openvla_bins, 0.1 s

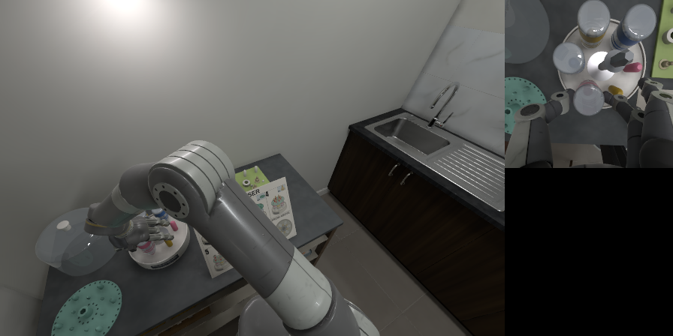R -419 279 775, -11 52 85, 88 -34 32, 44, tips 0 -35 175, 30 94 177, 0 32 177, -30 94 177. Base. Camera 906, 0 -71 -70

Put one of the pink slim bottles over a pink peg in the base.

128 130 130 128 128 128 49 128 128 128 128 128 128 128 128 128 128 128 128 128 128 128
